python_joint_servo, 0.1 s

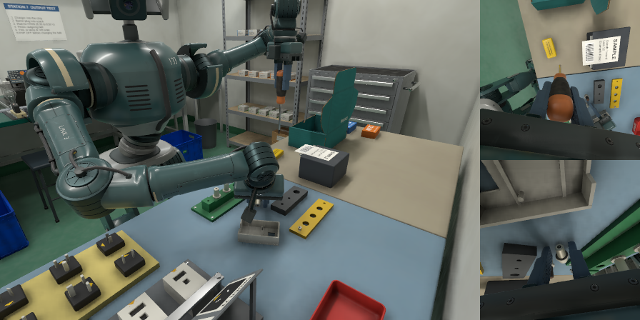R joints 65 14 -72 76 -85 83 110, 438 50 17, -33 43 -84, -80 -60 1, 27. L joints 138 71 -108 119 -62 106 120, 331 304 270, 0 -1 -100, 94 -34 0, 29. Torso joints 344. Base. Camera 775 -405 413, -59 68 -43, 76 65 -1
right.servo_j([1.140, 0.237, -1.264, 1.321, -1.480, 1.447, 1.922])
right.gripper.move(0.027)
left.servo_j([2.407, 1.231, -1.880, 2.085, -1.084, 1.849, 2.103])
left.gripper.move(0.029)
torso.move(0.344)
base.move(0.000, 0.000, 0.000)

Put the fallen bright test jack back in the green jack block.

right.gripper.move(0.000)
left.gripper.move(0.000)
